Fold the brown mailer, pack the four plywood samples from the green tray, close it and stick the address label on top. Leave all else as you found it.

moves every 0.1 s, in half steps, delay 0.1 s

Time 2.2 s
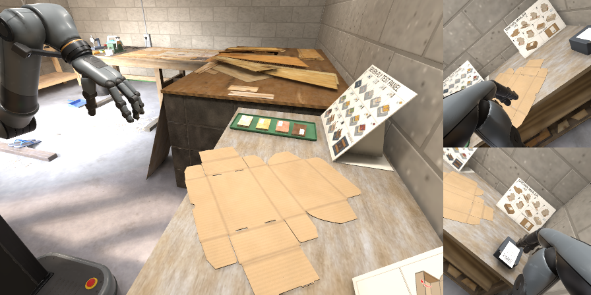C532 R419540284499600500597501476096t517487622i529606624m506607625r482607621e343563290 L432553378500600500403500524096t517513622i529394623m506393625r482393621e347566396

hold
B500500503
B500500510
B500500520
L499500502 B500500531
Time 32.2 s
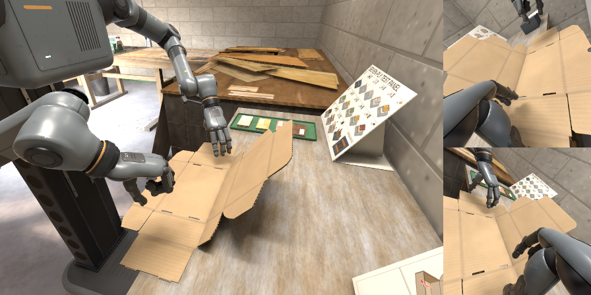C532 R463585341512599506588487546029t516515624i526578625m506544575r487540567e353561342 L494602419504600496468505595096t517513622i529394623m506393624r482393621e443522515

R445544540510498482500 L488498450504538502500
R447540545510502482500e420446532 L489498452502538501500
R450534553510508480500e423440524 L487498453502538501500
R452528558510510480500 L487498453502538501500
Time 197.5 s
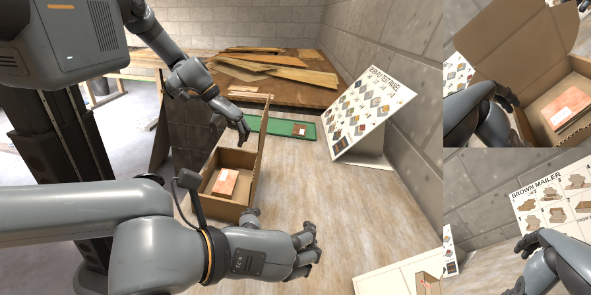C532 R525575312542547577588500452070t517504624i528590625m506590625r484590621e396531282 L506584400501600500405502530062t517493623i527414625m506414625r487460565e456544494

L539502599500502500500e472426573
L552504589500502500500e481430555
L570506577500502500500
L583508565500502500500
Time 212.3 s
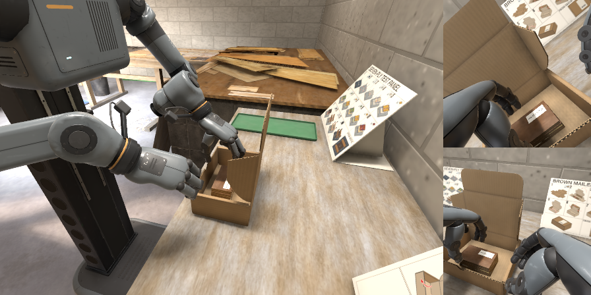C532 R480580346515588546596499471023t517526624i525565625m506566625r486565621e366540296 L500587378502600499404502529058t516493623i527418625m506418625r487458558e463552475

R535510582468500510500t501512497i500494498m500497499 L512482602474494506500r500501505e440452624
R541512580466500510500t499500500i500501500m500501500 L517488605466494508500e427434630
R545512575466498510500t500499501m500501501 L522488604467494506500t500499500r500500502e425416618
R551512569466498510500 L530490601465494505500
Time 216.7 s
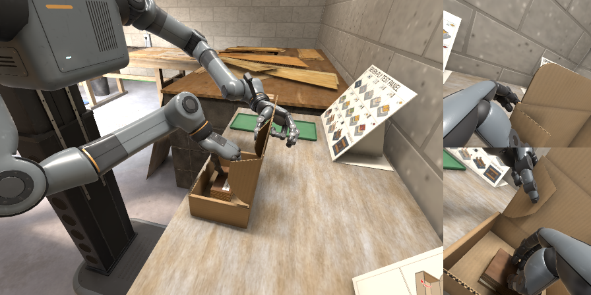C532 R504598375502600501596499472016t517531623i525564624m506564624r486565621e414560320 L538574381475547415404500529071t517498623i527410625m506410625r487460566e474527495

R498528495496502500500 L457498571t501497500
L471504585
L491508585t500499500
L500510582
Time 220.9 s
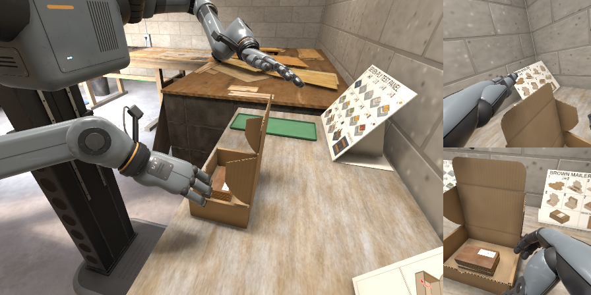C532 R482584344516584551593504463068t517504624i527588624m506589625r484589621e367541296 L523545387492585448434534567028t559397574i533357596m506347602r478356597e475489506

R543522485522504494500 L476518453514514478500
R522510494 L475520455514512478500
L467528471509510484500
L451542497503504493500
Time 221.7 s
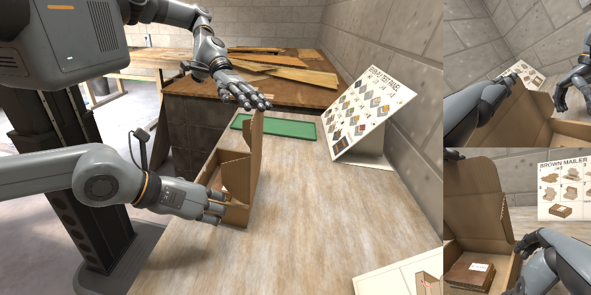C532 R490588340522574563592506462068t517504624i527589624m506589625r484589621e370541295 L505558378510590458452541578029t559397574i533357596m506346600r478356597e475507504

L485536505493500475500e447574508
L497540501493500480500m500502503e447572502
L501544503496500488500m500503504e454560496
L501548503m500505506e468542493
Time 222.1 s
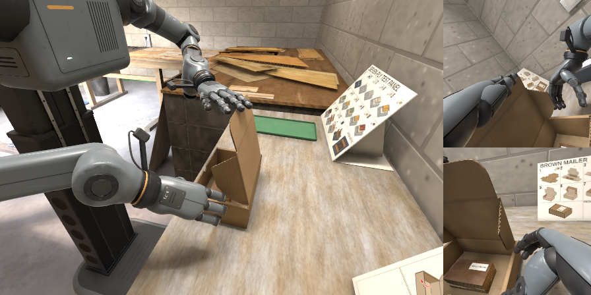C532 R490588340522574563592506461068t517504624i527589624m506589625r484589621e370541295 L500563380526584453461554575029t559397574i533357596m506344598r478354595e462524507

L501558503503498503500m500507509r500503504e480532492
L503568503m500508510r501507509e484528491
L498560506508498516500m500510513r501509511e505500498
L485526511511500526500m500509510r501507508e535458510
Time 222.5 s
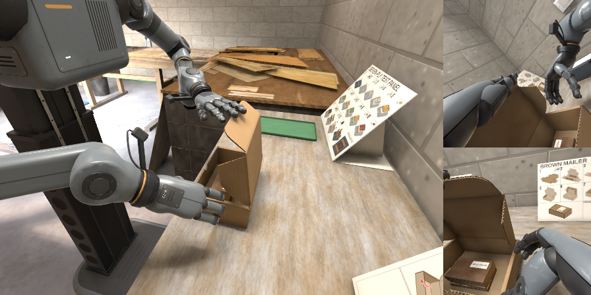C532 R489588340522574563592505461068t517504624i527589624m506589625r484589621e370541295 L498572380532581451465558573030t559397574i533357596m506343596r478352593e453534506

L473510517511500531500t499500500r500504505e546440515
L467512517511500531500m500506505r500504505e541444511
L484490508510498528500m500504504e550438504
L510450496508498523500m500503503r500504504e565422495
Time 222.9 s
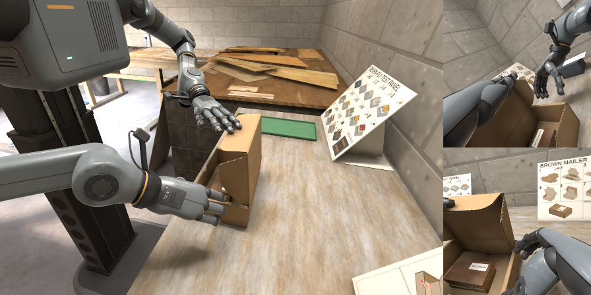C532 R490588340522575563592506461068t517504624i527589624m506589625r484589621e370541295 L492576382516588456456547577026t558397574i533357596m506350604r478356597e460525508

L522432490509492519500m500500501r500503503e567416489
L512438492515482517500m500499499
L509450493519476517500r500498498
L514456488520476515500r500497496e560442460
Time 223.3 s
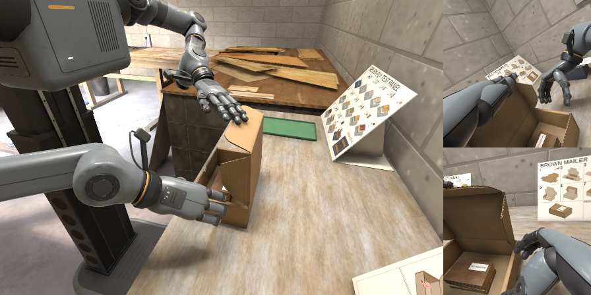C532 R490588340522575563592506461068t517504624i527589624m506589625r484589621e370541295 L495564381507593463444534576026t558397574i533357596m506350605r479360601e472510506

L522462483520476515500m500498498r500497496e566430450
L532464481520474515500m500497497e560440445
L535466478520474515500m500497497r500499499
L533466479520474515500
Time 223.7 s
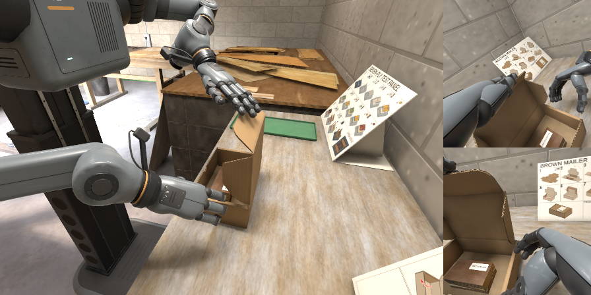C532 R490588340522575563592506461068t517504624i527589624m506589625r484589621e370542295 L498556379502597476429518568027t558397574i533357596m506350604r478357598e485497496

L534466480521474513500
L534468480519476512500
L534468480518476514500
L535468478520474515500
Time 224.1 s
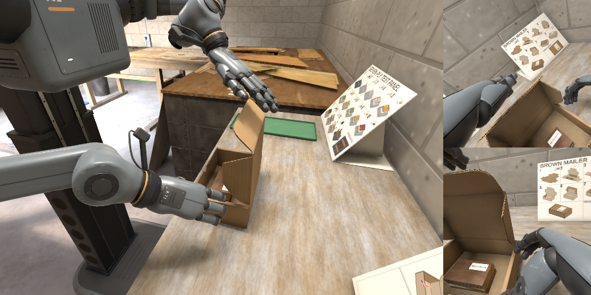C532 R490588340522575563592506461068t517504624i527589624m506589625r484589621e370542295 L507548375493599492415498552028t558397574i533357596m506347602r478356597e494490483

L534474480520474515500
L532482481518474514500
L523490486513482510500
hold
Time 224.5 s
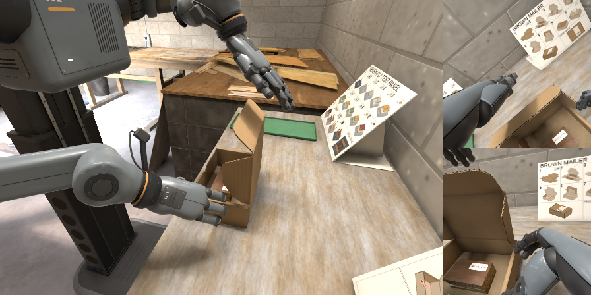C532 R490588340522575563592506461068t517504624i527589624m506589625r484589621e370542295 L514542371482598504407481532028t558397574i533357596m506347602r478356597e499485469

L502500501501498498500
hold
hold
hold
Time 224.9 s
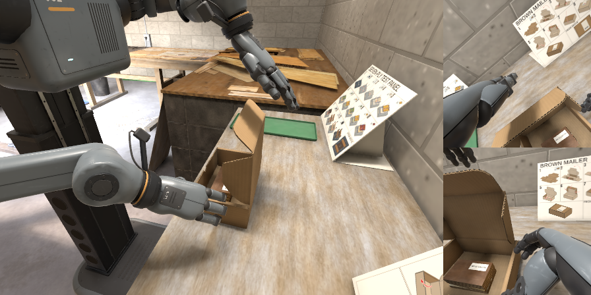C532 R490588340522575563592506461068t517504624i527589624m506589625r484589621e370542295 L515542370480598506406479528028t558397574i533357596m506347602r478356597e500485466

hold
R498500499 L497498501
R497498501 L495496502
hold
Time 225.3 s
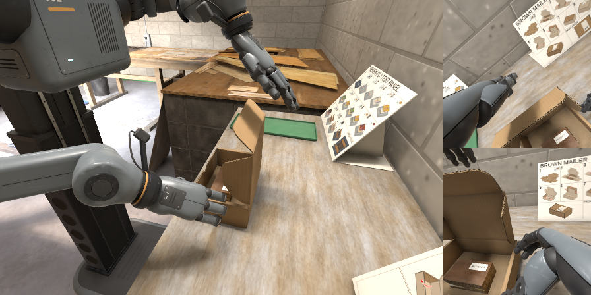C532 R490588340522575563592506461068t517504624i527589624m506589625r484589621e370542295 L515542370480598506406480528028t558397574i533357596m506347602r478356597e500485466

L500500500
hold
R502502501
R507508509
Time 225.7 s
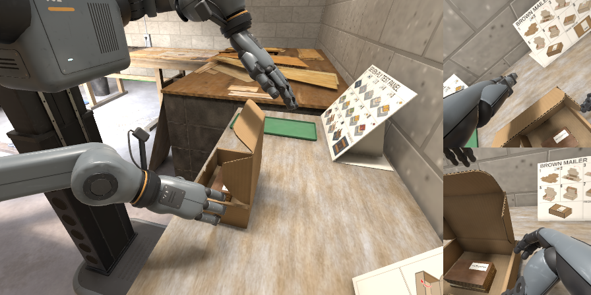C532 R490588340522575563592506461068t517504624i527589624m506589625r484589621e370542295 L515541370481598506406480528028t558397574i533357596m506347602r478356597e500485466

R510516522500502500500
R509522519
R504524510
R501526503500496500500
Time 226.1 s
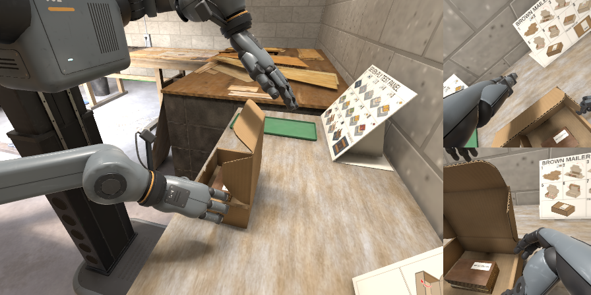C532 R492591343522574563592506461068t517504624i527589624m506589625r484589621e372546298 L515542370480598506406480528028t558397574i533357596m506347602r478356597e500485466

R501528498502492501500
R497528497501494503500
hold
Rt496501500i500501501
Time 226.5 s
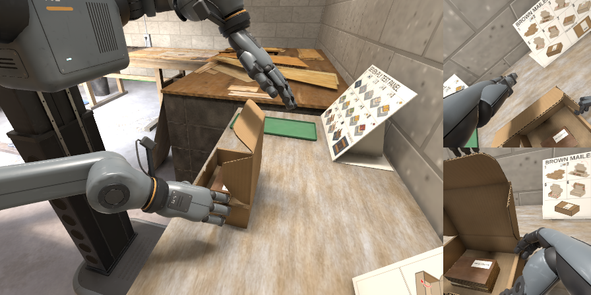C532 R492593344522573565593504464068t520504624i527588624m506589625r484589621e373545297 L514541370481598506406480529028t558397574i533357596m506347602r478356597e500485466

hold
Rt495502500
Rt494502500 Lt507505503i500503504m500501501
Lt521526516i499511512m500510509r500504504
